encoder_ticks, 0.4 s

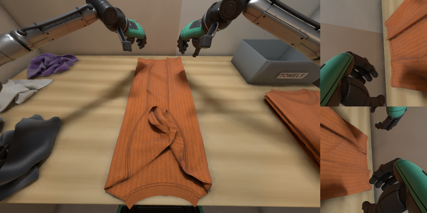R joints 103 43 -71 95 67 -63 -10, 676 -123 137, 41 -21 -89, 58 81 7, 36, tips 15 21 124, 21 72 125, 4 72 125, -12 73 122, -28 75 109. L joints 109 35 -82 79 65 -51 -16, 750 117 126, 51 28 -81, -55 83 -7, 36, tips 15 -21 125, 21 -72 125, 4 -72 125, -12 -73 121, -27 -75 109. Torso joints 124. Base. Head 0 34. Camera 213 0 348, 62 0 -78, 0 -100 0
3214,2537,1246,3125,2810,1332,1934,36,15,21,124,21,72,125,4,72,125,-12,73,122,-28,75,109,3284,2443,1111,2947,2793,1466,1864,36,15,-21,125,21,-72,125,4,-72,125,-12,-73,121,-27,-75,109,124,0,0,2048,2048,2440

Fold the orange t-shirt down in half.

3195,2408,1247,2870,2842,1432,1704,36,15,21,124,21,72,125,4,72,125,-12,73,122,-28,75,109,3246,2373,1138,2774,2899,1529,1651,37,15,-21,125,21,-72,125,4,-72,125,-12,-73,121,-27,-75,109,124,0,0,2048,2050,2440
